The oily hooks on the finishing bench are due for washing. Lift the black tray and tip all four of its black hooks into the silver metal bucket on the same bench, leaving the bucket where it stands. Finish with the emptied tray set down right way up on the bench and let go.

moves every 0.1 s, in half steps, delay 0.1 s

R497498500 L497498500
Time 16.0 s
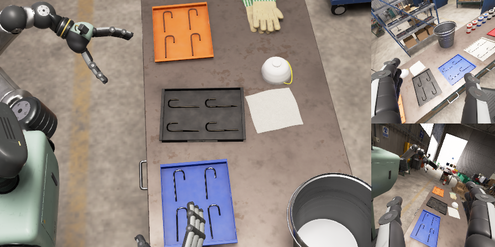C556 R472791378472507596587459528126t500425645i523574647m500574647r477574647e434833283 L430807517582550473453534419126t500576645i523426647m500426647r477426647e317825533

L502502499509504499500t500496500i500504500m500504500r500504500
L508506501520512498500t500495500i500505500m500505500r500505500
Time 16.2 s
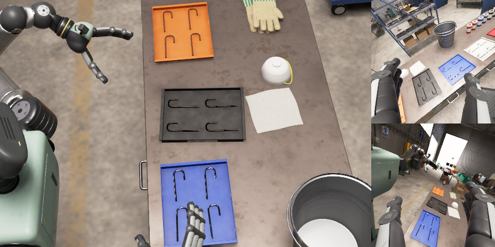C556 R472791378472507596587459528126t500425645i523574647m500574647r477574647e434833283 L430807517582550474453535419126t500576645i523426647m500426647r477426647e317825533

L517512503534520496500t500495500i500505500m500505500r500505500
L521516505545524495500t500496501i500501500m500501500r500501500
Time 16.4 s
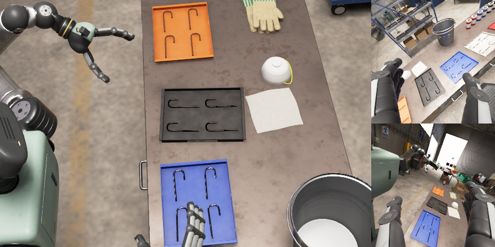C556 R472791378472507596587459528126t500425645i523574647m500574647r477574647e434833283 L431808518581552474449543426124t500572645i523430647m500430647r477430647e318824533

L525518504554530493500t500488503i500506502m500506502r500506502
L528522502559536493500t500499500i500500499m500500499r500500499
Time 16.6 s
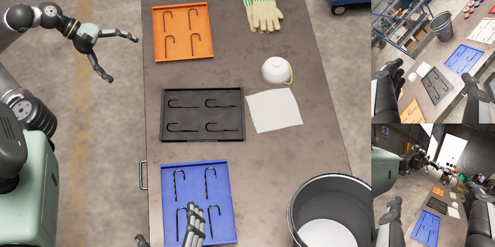C556 R472791378472507596587459528126t500425645i523574647m500574647r477574647e434833283 L434810518580555475443557441121t500570646i523431647m500431647r477431647e319821535

L532526500560540491500t500495502i500504501m500504501r500504501
L532528497562542490500t500505498i500498499m500498499r500498499e528482522
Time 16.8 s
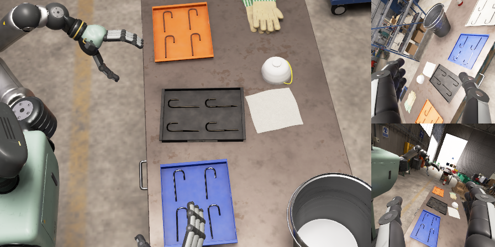C556 R472791378472507596587459528126t500425645i523574647m500574647r477574647e434833283 L436812518578557476438566457113t500565647i523434648m500434648r477434648e321818537

L534530496562546490500
L533532494559546490500
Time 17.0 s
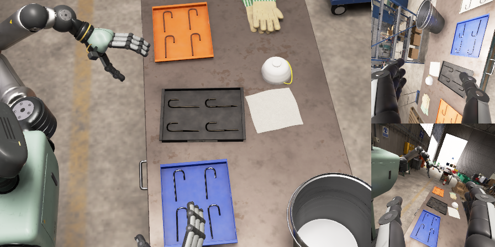C556 R472791378472507596587459528126t500425645i523574647m500574647r477574647e434833283 L441816518576561477436577492116t500567646i523434647m500434647r477434647e324816539

L531536492558548488500t500502499
L530538491557550486500
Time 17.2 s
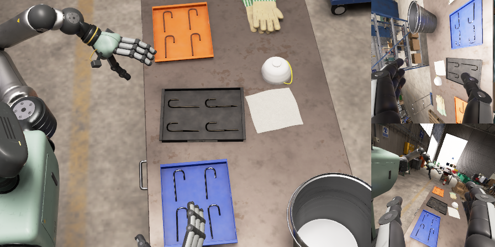C556 R472791378472507596587459528126t500425645i523574647m500574647r477574647e434833283 L445820517575563477440578519119t500569645i523432647m500432647r477432647e326814541

L529540492555550488500
L530542493555550488500
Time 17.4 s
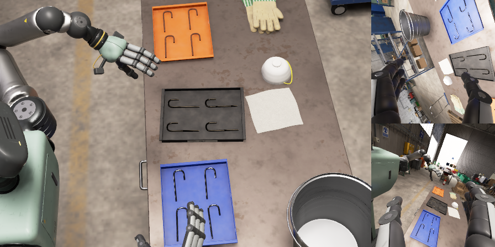C556 R472791378472507596587459528126t500425645i523574647m500574647r477574647e434833283 L449825517573564476451574546119t500569645i523432647m500432647r477432647e328813542

L528546495554552486500e525498514
L528550495553554484500
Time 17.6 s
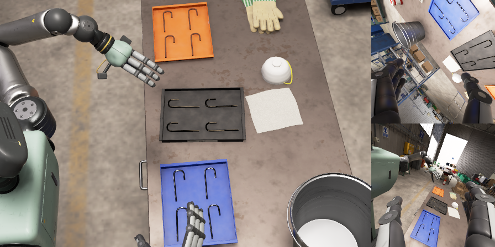C556 R472791378472507596587459528126t500425645i523574647m500574647r477574647e434833283 L452830516571566475465564568120t500569645i523432647m500432647r477432647e331811543

L527554496553554482500
L525556497553552482500
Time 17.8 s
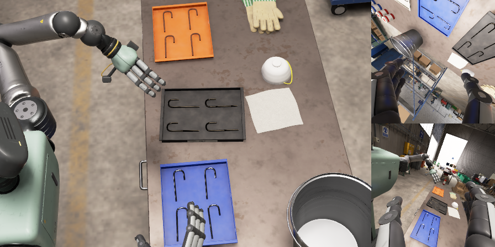C556 R472791378472507596587459528126t500425645i523574647m500574647r477574647e434833283 L455834515570566474479554582120t500569645i523432647m500432647r477432647e333812545

L521562502553552482500
L520570508552552483500
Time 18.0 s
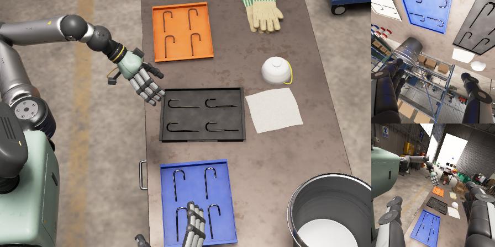C556 R472791378472507596587459528126t500425645i523574647m500574647r477574647e434833283 L458842515569567473505533594120t500569645i523432647m500432647r477432647e335811545

L519578516553550482500
L517584524555550480500
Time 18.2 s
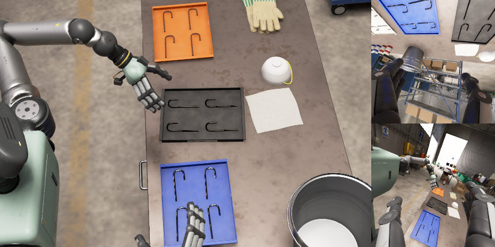C556 R472791378472507596587459528126t500425645i523574647m500574647r477574647e434833283 L461850516569567472526513596120t500569645i523432647m500432647r477432647e336810546

L509590533556548482500e509500506
L500594542556544485500e506504505
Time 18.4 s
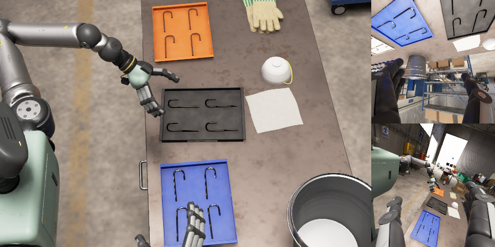C556 R472791378472507596587459528126t500425645i523574647m500574647r477574647e434833283 L462857519568568473540497592120t500569645i523432647m500432647r477432647e337809547

L493592549552540487500
L486588552550536491500
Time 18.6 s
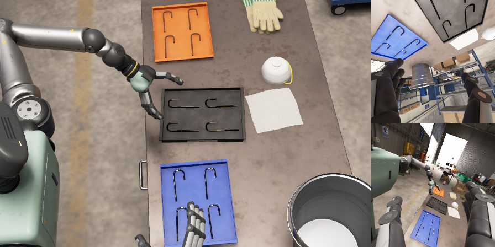C556 R472791378472507596587459528126t500425645i523574647m500574647r477574647e434833283 L463871525568569476556472578120t500569645i523432647m500432647r477432647e338809547

L475586555550534494500
L469582557549532497500
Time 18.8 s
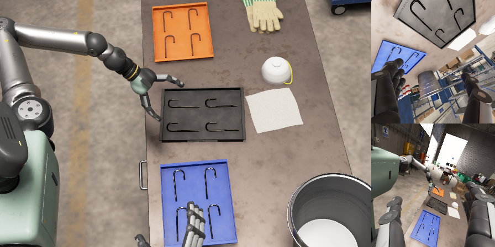C556 R472791378472507596587459528126t500425645i523574647m500574647r477574647e434833283 L461880531567571480565457563120t500570645i523432647m500432647r477432647e339808547

L461578560549528500500
L454574560546526502500e502498499
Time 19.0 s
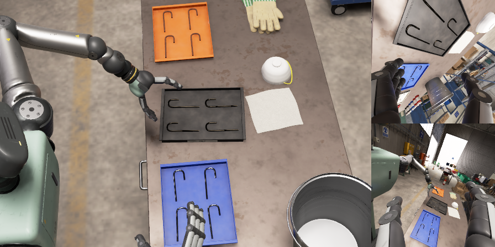C556 R472791378472507596587459528126t500425645i523574647m500574647r477574647e434833283 L457890537566574486571446546120t500570645i523432647m500432647r477432647e339807547

L451570559541524505500e500498500
L452566554536520509500e507498503
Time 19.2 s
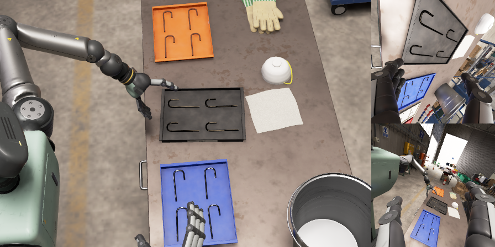C556 R472791378472507596587459528126t500425645i523574647m500574647r477574647e434833283 L452898544564577492575441530120t500570645i523432647m500432647r477432647e339806547

L455564544530516508500
L464560533523512505500
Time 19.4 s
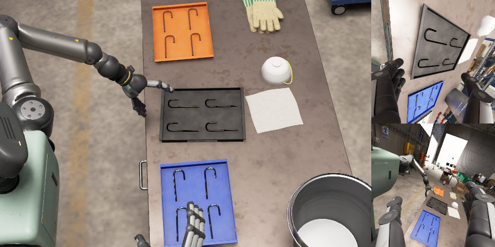C556 R472791378472507596587459528126t500425645i523574647m500574647r477574647e434833283 L447905550561579497579440517120t500570645i523432647m500432647r477432647e339806547

L473552524518508504500
L482542516512506503500
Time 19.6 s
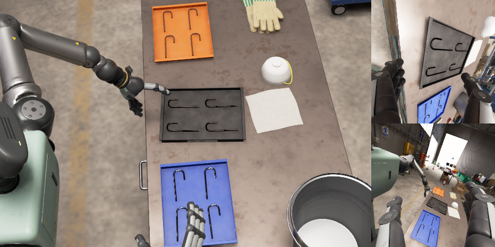C556 R472791378472507596587459528126t500425645i523574647m500574647r477574647e434833283 L444912553559580501580441508120t500570645i523432647m500432647r477432647e341806548

L490526510507504503500
hold
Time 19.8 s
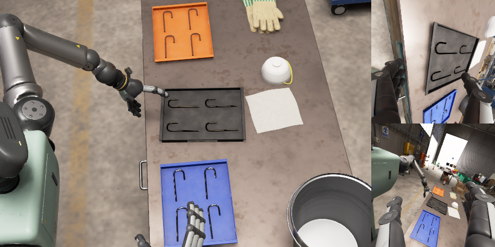C556 R472791378472507596587459528126t500425645i523574647m500574647r477574647e434833283 L442916555558581503581442504120t500569645i523432647m500432647r477432647e343806549

hold
hold
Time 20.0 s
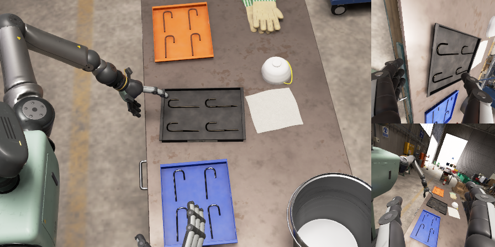C556 R472791378472507596587459528126t500425645i523574647m500574647r477574647e434833283 L442917555558581503581442504120t500570645i523432647m500432647r477432647e344807549

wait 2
L498496497
hold
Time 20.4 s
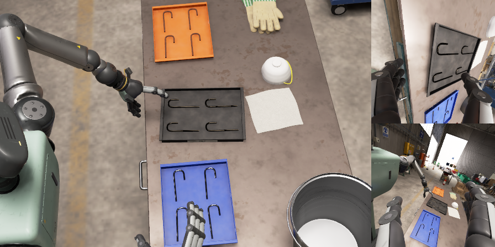C556 R472791378472507596587459528126t500425645i523574647m500574647r477574647e434833283 L442917555558581503581442504120t500570645i523432647m500432647r477432647e343807549

hold
L499502498
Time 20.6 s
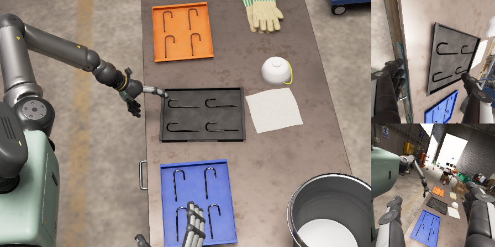C556 R472791378472507596587459528126t500425645i523574647m500574647r477574647e434833283 L442916555558581503581442504120t500570645i523432647m500432647r477432647e343807549

L504520495
L507544490
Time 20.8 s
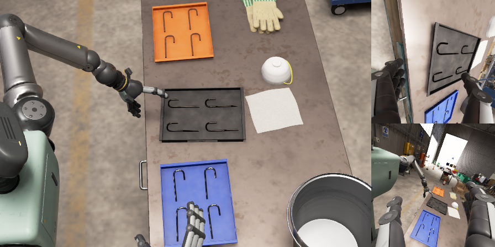C556 R472791378472507596587459528126t500425645i523574647m500574647r477574647e434833283 L442917555558581503581442504120t500570645i523432647m500432647r477432647e343807549

L509560491
L505566497
